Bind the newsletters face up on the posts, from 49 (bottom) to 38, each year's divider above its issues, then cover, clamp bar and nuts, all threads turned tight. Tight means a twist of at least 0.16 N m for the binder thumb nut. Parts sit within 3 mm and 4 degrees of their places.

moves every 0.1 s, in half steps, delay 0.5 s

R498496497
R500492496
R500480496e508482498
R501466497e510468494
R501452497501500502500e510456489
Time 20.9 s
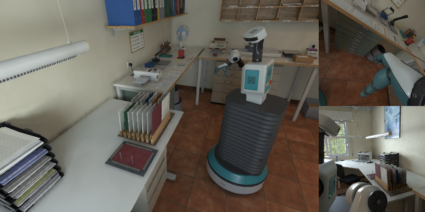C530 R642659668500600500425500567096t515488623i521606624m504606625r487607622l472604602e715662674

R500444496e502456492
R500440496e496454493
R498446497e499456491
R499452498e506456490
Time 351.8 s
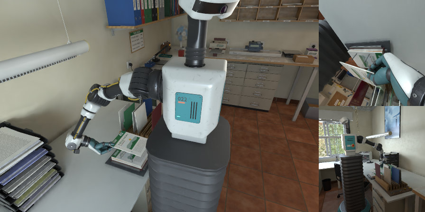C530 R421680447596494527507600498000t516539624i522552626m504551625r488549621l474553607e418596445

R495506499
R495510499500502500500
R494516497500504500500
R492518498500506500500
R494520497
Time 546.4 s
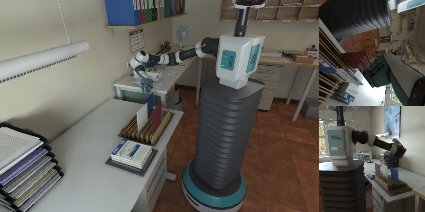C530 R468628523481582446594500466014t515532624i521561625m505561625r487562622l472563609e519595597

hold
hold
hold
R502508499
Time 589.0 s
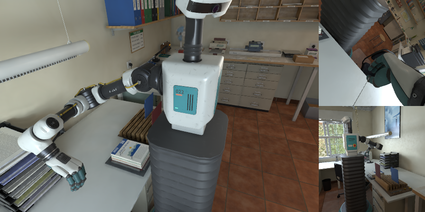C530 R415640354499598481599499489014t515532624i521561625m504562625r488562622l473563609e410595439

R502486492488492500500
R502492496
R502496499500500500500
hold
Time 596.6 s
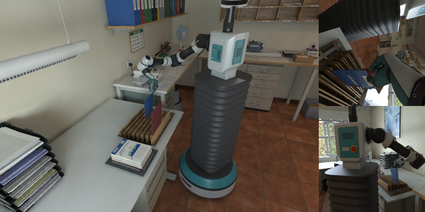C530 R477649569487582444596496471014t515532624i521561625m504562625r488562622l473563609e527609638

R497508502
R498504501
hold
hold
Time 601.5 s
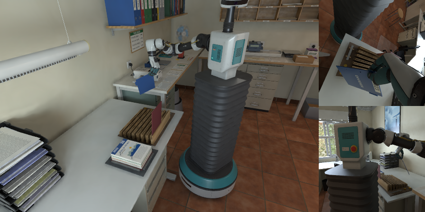C530 R477618580457590510566539436000t517541623i521553626m504551624r488548621l472549609e523589648

hold
hold
Rm500493497r500498499l499506500
hold
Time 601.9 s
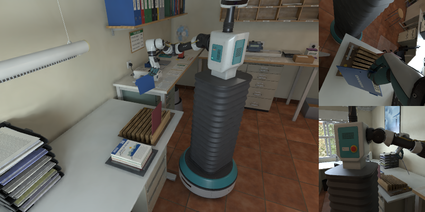C530 R477618580457590510567539436000t516541623i521553626m504551624r488548621l472549609e523589648

Rl500504500
Rm501493496r500497498l503500498
Rl503498498
hold
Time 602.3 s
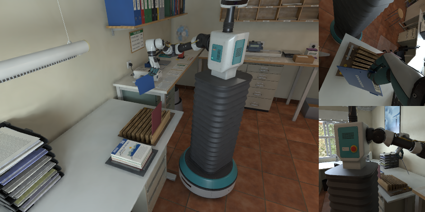C530 R477618580457590510567539436000t516541623i521553626m504551624r488548621l472549609e523590648

hold
hold
hold
B502502501
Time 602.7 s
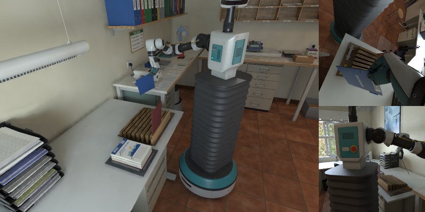C530 R477618580457590510567539436000t516541623i521553626m504551625r488549621l474554608e523590648

B508510502
R500498493 B517520504
B526531506
B533539508
B538546510
B541549511
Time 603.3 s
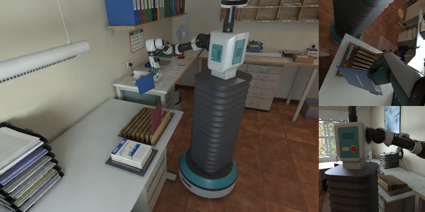C530 R477618579457590510567539437000t516541623i521553626m504551625r487549621l474553607e522590647

B540549510
B538546510
B535542509
B529535507
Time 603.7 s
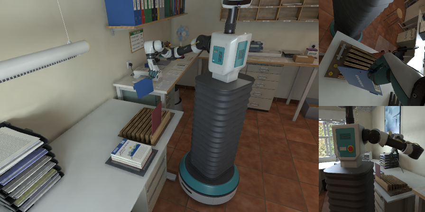C530 R475618559457590509568539438000t516541623i521553626m504551625r487549621l474553607e519593629

B521525505
B512514503
B505505502
B505500504
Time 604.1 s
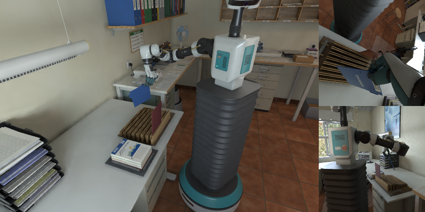C530 R472618528457590508570539440000t516541623i521553626m504551625r487549621l474553607e515591602

B509498508
B515499512
B520499516
B526499520
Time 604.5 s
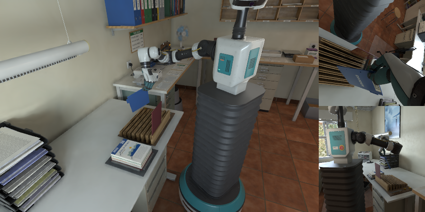C530 R471618513457590508571539441000t516541623i521553626m504551625r487549621l474553607e512589587

B531498524
B535498527
B539498530
B542498533
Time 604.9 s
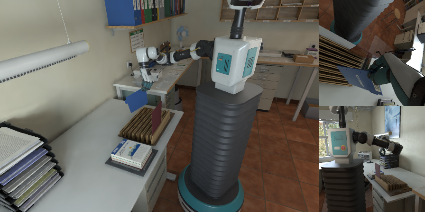C530 R467618511456590506572539443000t516541623i521553626m504551625r487549621l474553607e508591582

B546498537
B549498539
B552499540
B553499541
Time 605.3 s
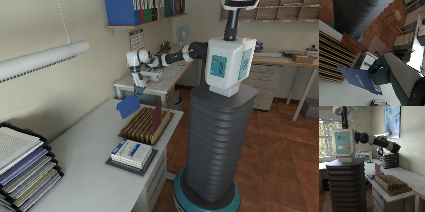C530 R456618492456590503576539448000t516541623i521553626m504551625r487549621l474553607e492591568

B553498542
B553498542
B553498542
B553498542
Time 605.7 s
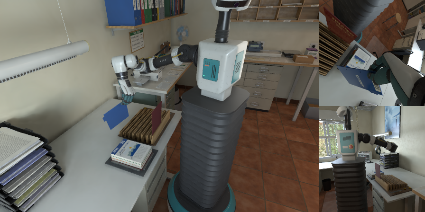C530 R442618465456590498581539457000t516541623i521553626m504551625r487549621l474553607e470591546

B551498541
B549498538
B546498536
B544498534
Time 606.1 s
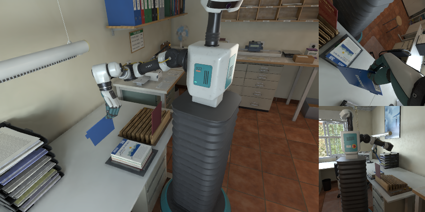C530 R429618432457590493586539467000t516541623i521553626m504551625r487549621l474553607e448591516

B540499532
B536499528
B532499525
B527498521
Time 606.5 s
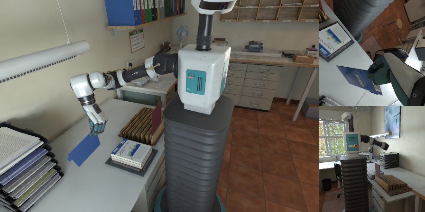C530 R421618400458590488589539477000t516541623i521553626m504551625r487549621l474553607e429591485

B521498517
B516499513
B511500509
B505500504
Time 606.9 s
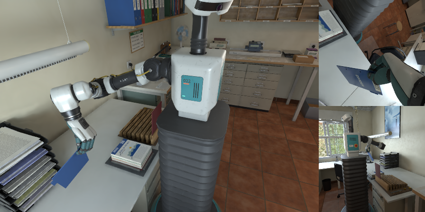C530 R417618375459590484591539485000t516541623i521553626m504551625r487549621l474553607e418591460

hold
hold
hold
hold
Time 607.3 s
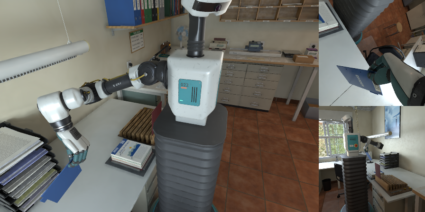C530 R416618362460590482592539489000t516541623i521553626m504551625r487549621l474553607e412590445

hold
R501502502503506498500
R502506508507512496500
R500514519513522495500
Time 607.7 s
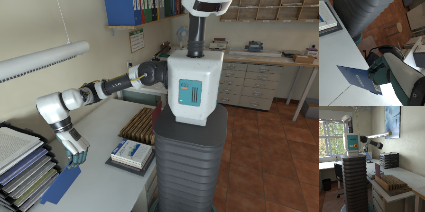C530 R417618361460590482591539490000t516541623i521553626m504551625r487549621l474553607e411591443

R499522526520530491500
R497528534526540489500
R499532538531546489500
R499532542532550491500
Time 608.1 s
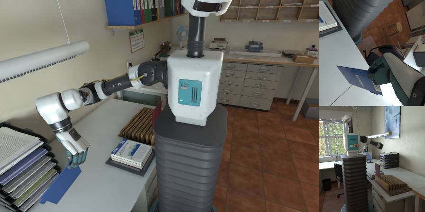C530 R416619361460590484592538488000t516541623i521553626m504551625r487549621l474553607e411591443

R502532543533550490500
R500528544534550491500
R501526541533550492500
R501524541535552496500
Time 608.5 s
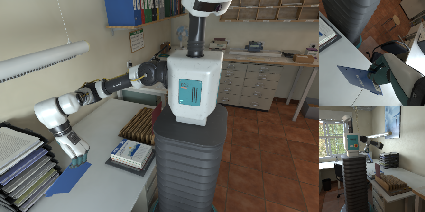C530 R416624368465593506590535473000t516541623i521553626m504551625r487549621l474553607e412590444

R503522540535550496500
R505520539535548496500
R505518539536548498500
R505518539536550502500
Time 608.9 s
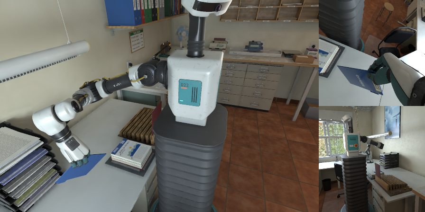C530 R416631378479591536579538452000t516540623i521553626m504551625r487549620l474553607e412590447

R505518539538550501500
R502520538536548502500
R502524538537546499500
R501534541536548498500
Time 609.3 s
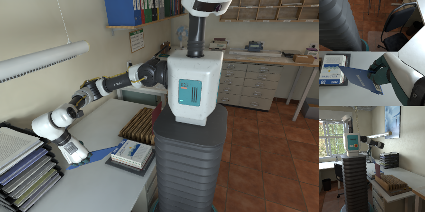C530 R417635387498580560562548438000t516540623i521553626m504551625r487549620l474553607e412589449

R500542544535548496500
R497554550535548493500
R498562555534548491500
R497566562536548490500
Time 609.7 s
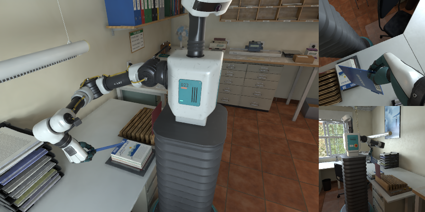C530 R418639395521562575540565435000t516540623i521553626m504551625r487548620l474553607e412587452

R498564568537548492500
R500564572537548492500
R501562576536548495500
R504558581537546497500
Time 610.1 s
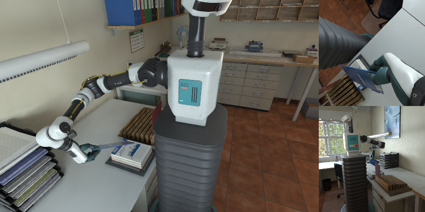C530 R419648405549542576523578442000t516540623i521553626m504551625r487548620l474553607e413587455

R504554586540544497500
R506550589540544497500
R505546592539542500500
R505540583535536500500
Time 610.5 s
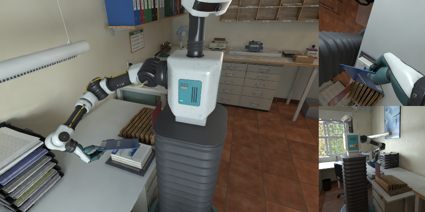C530 R419660418575521563511590458000t516540624i521553626m504551624r487548620l474553607e416591459

R505536567529528502500
R506528545519518500500
R505522525512510500500
R505514509
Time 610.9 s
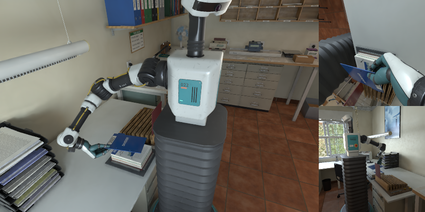C530 R420671434591504541504598481000t516540624i521553625m504551624r487548620l474553607e419594464

R504508500
hold
hold
hold
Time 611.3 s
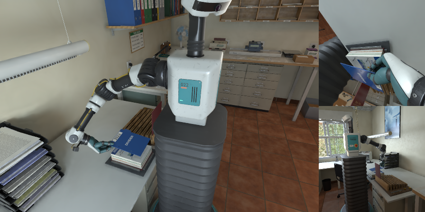C530 R421678446597499524501600497000t516540624i521553625m504551624r487548620l474553607e423597468

hold
hold
hold
hold
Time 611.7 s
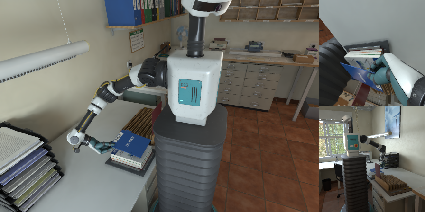C530 R421680446597499523502600499000t516540624i521553625m504551624r487548620l474553607e425601467

R502494499
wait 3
R501498497
R502502496497502502500
R502506496494502501500
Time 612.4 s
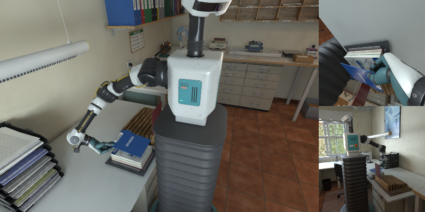C530 R421680446597499523502600499000t516540624i521553625m504551624r487548620l474553607e425600467

R503506498492502502500
R502506496492502502500
R501502497495502503500
R501500497
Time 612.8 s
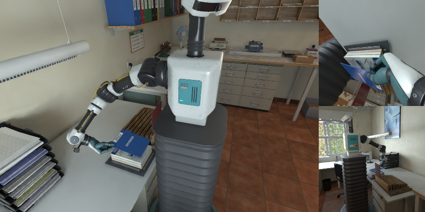C530 R421680446597499523501600499000t516540624i521553625m504551624r487548620l474553607e424600467

hold
hold
hold
hold
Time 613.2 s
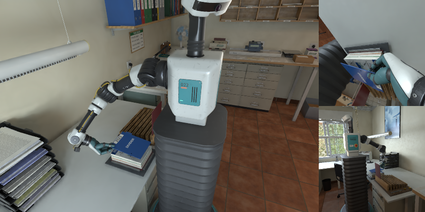C530 R421682446598502522500600493000t516540624i521553625m504551624r487548620l474553607e425601468

R503496498
R503498498
R503502498
R503506498498500501500
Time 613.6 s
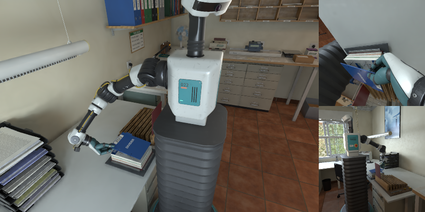C530 R421683446598502521499600493000t516540624i521553625m504551624r487548620l474553607e425601468

R502508499
R502510499499500503500
R502510499499500505500
R501508497497500511500
R500504500496498516500
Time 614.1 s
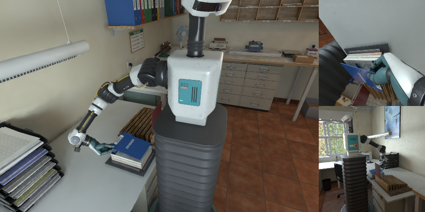C530 R421684446598503521499600493000t516540624i521553625m504551624r487548620l474553607e425602468

R500502500496498521500
R500502500494498522500
R499502498494498522500
R499502498494500522500r501496498
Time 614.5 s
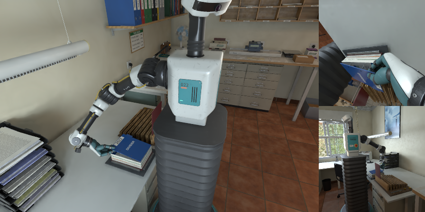C530 R421687446598506521496600491000t516540624i521553625m504551624r487548620l474553607e426604467

R501502497494500522500
R501502497495498519500
R502500496496498516500
R502500496495500512500
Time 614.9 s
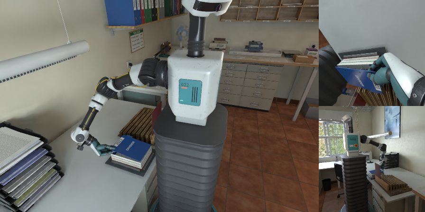C530 R421688446596519522483598488000t516540624i521552625m504550625r487549621l474553607e424595471

R502500496497500506500
hold
hold
Rt500525489i499484493m500496497r501497498
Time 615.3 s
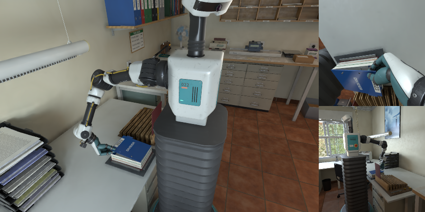C530 R421689446592533522470594484000t516540624i521552625m504550625r487550621l474553607e419584471

R499500498t500509497i500495498m500499499r500499499
R494502501t500499500i502501500m500501500r500501500l500501500
R487502505t500497500i503503500m500504500r500504500l500503500
R476502510501500502500t500497499i501506500m500507500r500504500l500506500
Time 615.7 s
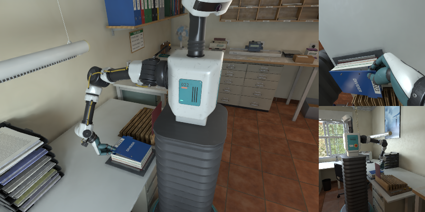C530 R421689446590537522467593483000t516540624i521552625m504550625r487550621l474553607e416579469

R466500513t499496499i500508500m500514501r500509500l499507501
R463492512498498501500m500513501r500509501l499506502
R466482509497496499500t499498500m500507500l499505502
R473472490492490498500i500502500m500501500l499503501
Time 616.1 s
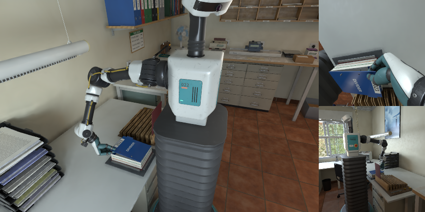C530 R420690446590537521467593482000t516536625i521552625m504549625r487550621l474553607e417579469

R485466467485482497500i500501500m500498500
R499462440473470497500
R513462420465462495500
R526460406459454494500
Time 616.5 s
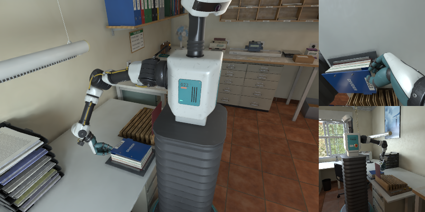C530 R413690449590538522466592482015t516531624i521560625m504563625r487560621l473561609e418583470

R528458402456450493500
R531454403455448494500
R531454407454450497500
R533450413455450499500
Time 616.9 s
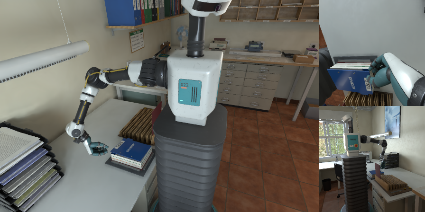C530 R411684442587539530472589465015t515532624i521561625m504562625r488562622l473563609e415579466

R535448417455448499500
R535446421455448499500
R538446427455448499500
R538444431456448500500
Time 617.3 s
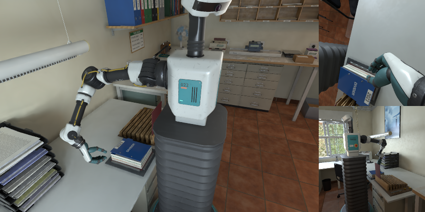C530 R415677424576547545492575434015t515532624i521561625m504561625r488562622l473563609e413577462

R540444437456448500500
R537444441456448500500
R536448446456450500500
R534452452455450499500
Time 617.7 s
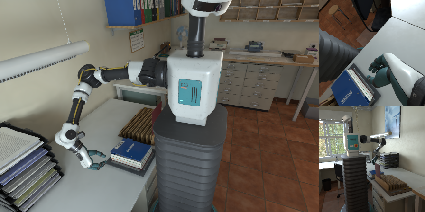C530 R421668408558562553520552417015t515532624i521561625m504561625r488562622l473563609e411573458

R533458457455450499500
R529464459454450497500
R527466459454452497500
R526466457452452498500
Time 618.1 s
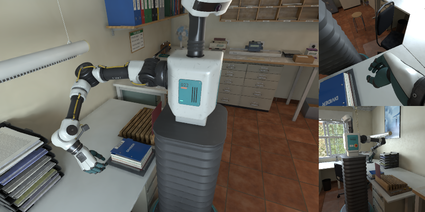C530 R427658395539578549550527418015t515532624i521561625m504561625r488562622l473563609e409570455

R524466458452452501500
R524466458452452501500
R525464455452452501500
R526462457452452501500
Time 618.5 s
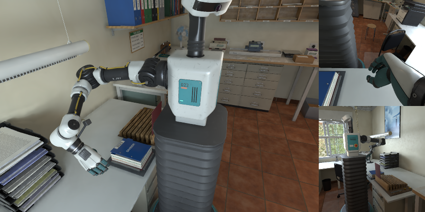C530 R432651386525591533576503435015t515532624i521561625m504561625r488562622l473563609e410573455

R526460457451452503500
R524460458451454503500
R526458457451454503500
R527456459450454506500
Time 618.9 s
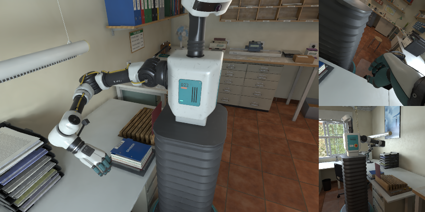C530 R436645377517598508593486466015t515532624i521561625m504561625r488562622l473563609e411581455

R528454460450454506500
R525458464455458506500
R521462469463464503500
R517470478473474505500
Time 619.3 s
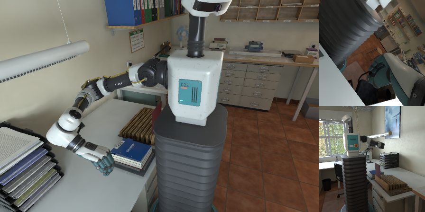C530 R441637367517597480599483503015t515532624i521561625m504561625r488562622l473563609e413589452

R512480486481484504500
R508488493489492502500
hold
hold
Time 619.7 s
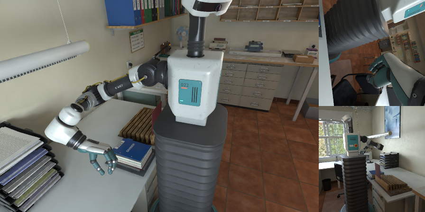C530 R446629359523587456593494536015t515532624i521561625m504561625r488562622l473563609e414595447

hold
hold
hold
R502500499
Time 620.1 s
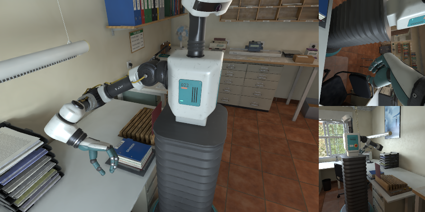C530 R447625356526582449589500546015t515532624i521561625m504561625r488562622l473563609e415597444

hold
hold
R503498498
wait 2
R499510505505502501500
R494524513511506503500
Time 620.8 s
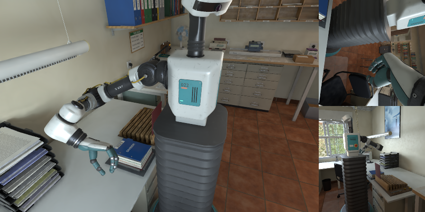C530 R447626357526582449589500546015t515532624i521561625m504561625r488562622l473563609e415597444

R486544524520514502500
R478560534528520504500
R471580545534524506500
R469590553537526508500
